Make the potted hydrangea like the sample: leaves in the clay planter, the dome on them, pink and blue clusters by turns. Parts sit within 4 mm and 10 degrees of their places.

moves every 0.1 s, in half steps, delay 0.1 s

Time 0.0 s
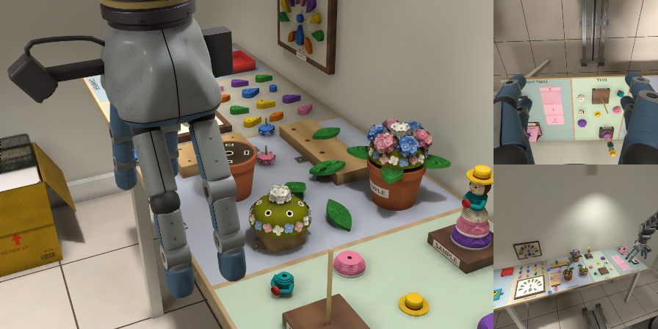C528 R477558349501600500461501592126t518426647i518574647m482574647r482426647e404436351

hold
B504500500
B513500500
B526500500
B539500499
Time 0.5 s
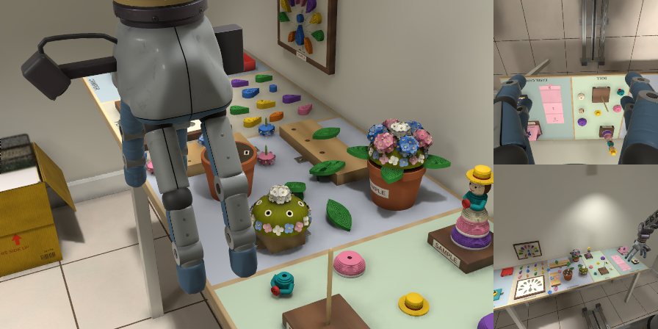C528 R480558351501600500461501592126t518426647i518574647m482574647r482426647e406436352

B549501499
B557501499
B561500500
B563500499
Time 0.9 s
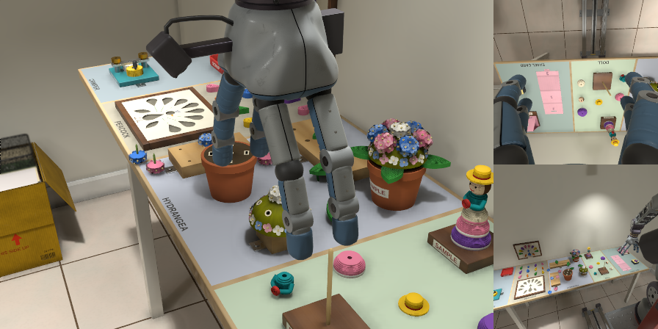C528 R501558359501600500462501592126t518426647i518574647m482574647r482426647e424436359

B563501499
B559501499
B552501500
B543501500
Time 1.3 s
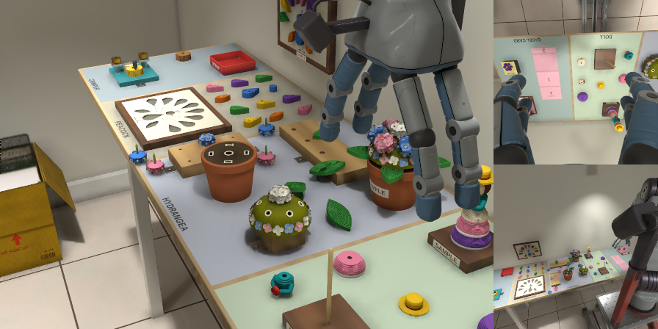C528 R525558369500600500462501592126t518426647i518574647m482574647r482426647e449436370

B532500500
B520500500
hold
hold
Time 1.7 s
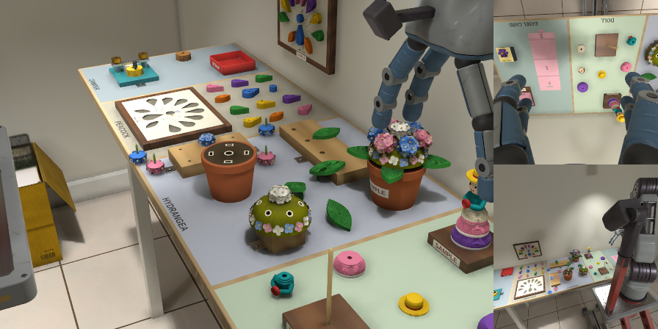C528 R537558374500600500462501592126t518426647i518574647m482574647r482426647e463436376

hold
hold
hold
R499500502
R494500513
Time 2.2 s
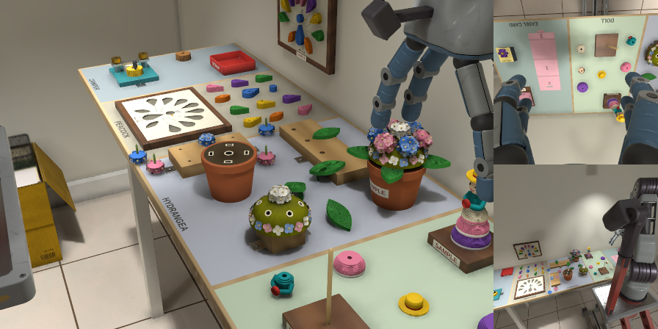C528 R536558374501600500462501592126t518426647i518574647m482574647r482426647e463436376

R488502530499500502500
R477502556
R467504581498500503500
R460504597499500506500
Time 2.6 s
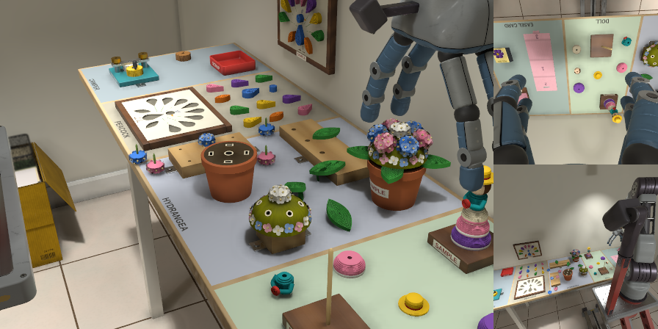C528 R534559381500600499462501592126t518426647i518574647m482574647r482426647e461435379

R458506603498500508500
R454506606498500508500
R456506607498500508500
R457508605498500508500
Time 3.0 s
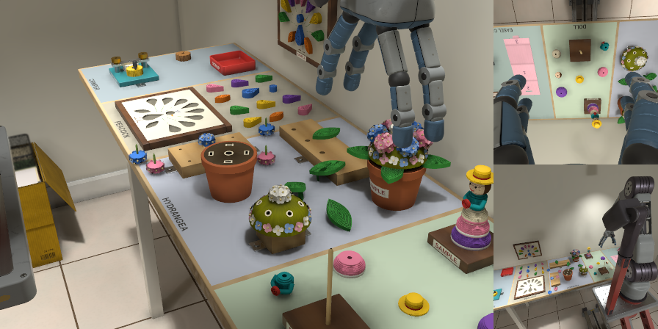C528 R524560403495600497462501592126t518426647i518574647m482574647r482426647e459434388

R457508605498500508500
R456508607499500509500
R456506607498500511500
R457506605498500511500
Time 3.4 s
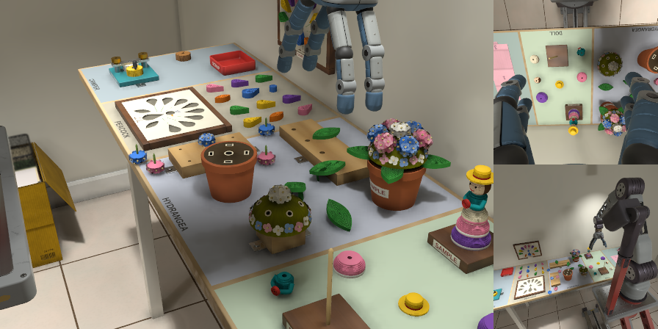C528 R515561426489599495462501592126t518426647i518574647m482574647r482426647e458436400

R457508605497500510500
R459508606498500508500
R458508608499500509500
R457508605499500509500
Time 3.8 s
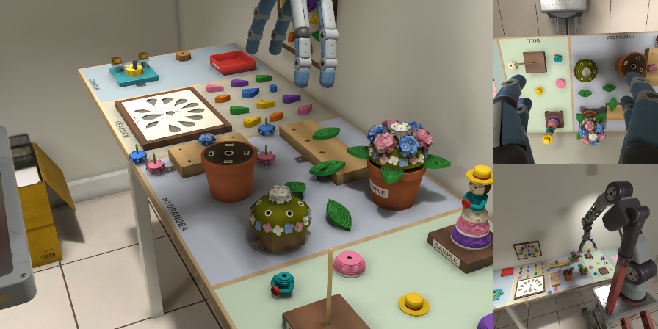C528 R505563449483598492462501592126t518426647i518574647m482574647r482426647e458440412

R456508607498500508500
R456508607498500508500
R457508605499500509500
R460508600499500506500
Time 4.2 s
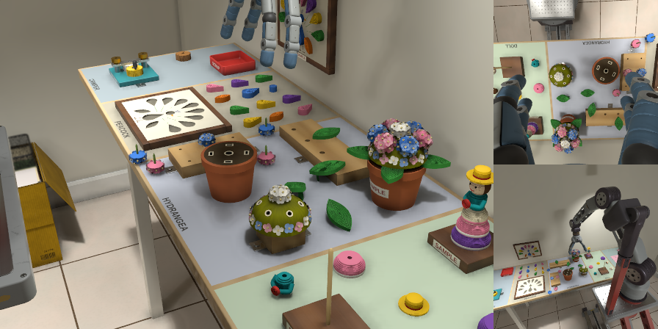C528 R495564472477597490462501592126t518426647i518574647m482574647r482426647e457446426

R464506590500500504500
R474504566
R483502539501500503500
R491502518
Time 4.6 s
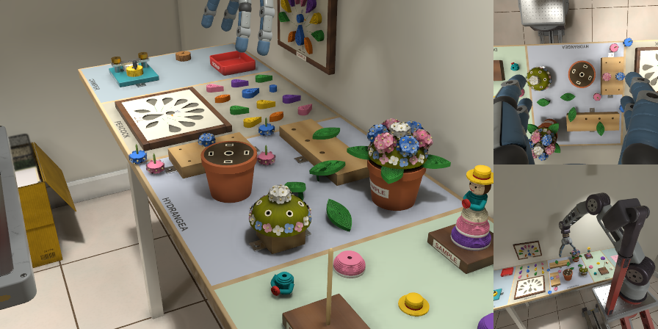C528 R488566491474596488461501592126t518426647i518574647m482574647r482426647e456453437

hold
hold
hold
R503504499
R506514501e508510502
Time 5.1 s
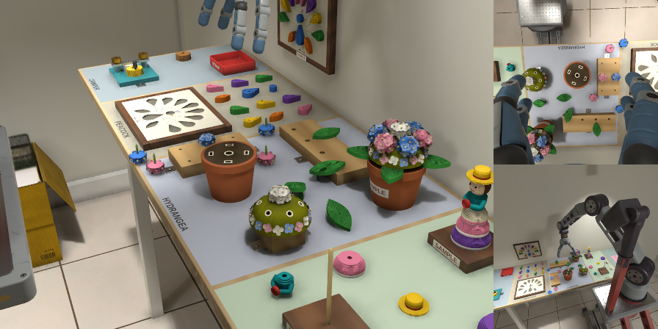C528 R486566494473596489462500592126t518426647i518574647m482574647r482426647e455454438

R508528502e514518504
R507544504e517526506
R502552501e518530509
R500548500e515528507
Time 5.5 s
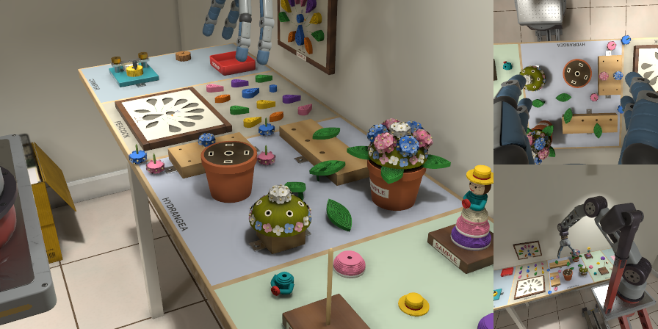C528 R488572494473596489462500592126t518426647i518574647m482574647r482426647e458458439

R498538499e512524503
R498540499e512526503
R498542499e511528502
R498542499e511528502
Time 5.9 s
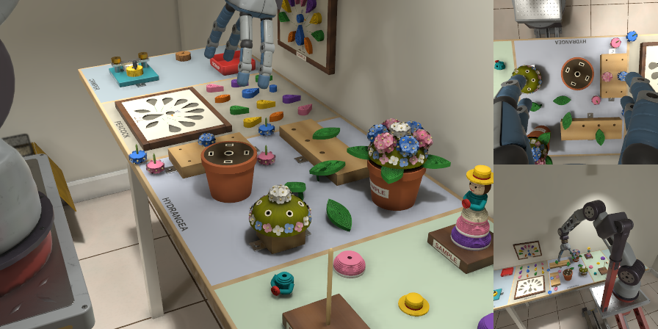C528 R488582494473596489462500592126t518426647i518574647m482574647r482426647e462464440

R497538498e508528502
R497538498e508528502
R497534498e505526499
R496524500e502522497
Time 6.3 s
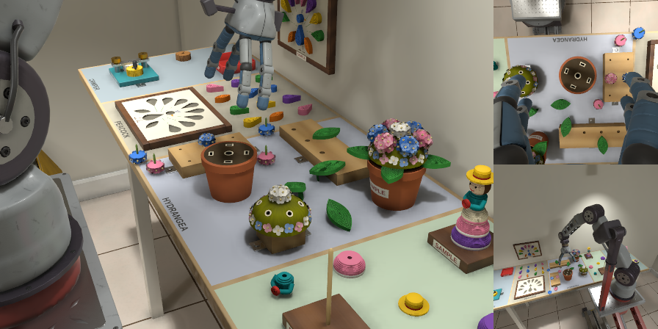C528 R487591494473596489461500592126t518426647i518574647m482574647r482426647e464470441

R494510499
hold
hold
hold
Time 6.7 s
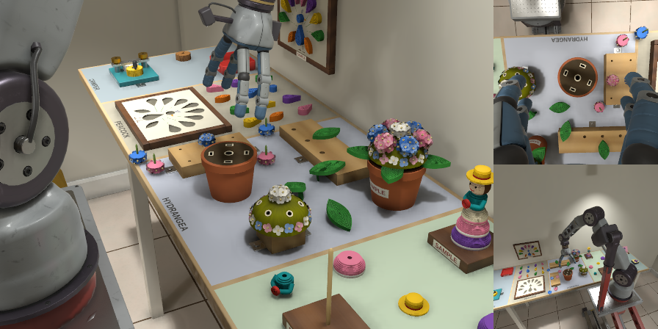C528 R486593494473596489462500592126t518426647i518574647m482574647r482426647e464473440

hold
hold
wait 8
R505502503498504499500t500502500i500498500m500498500r500502500
R511506509498510496500t500505500i500495500m500495500r500505500
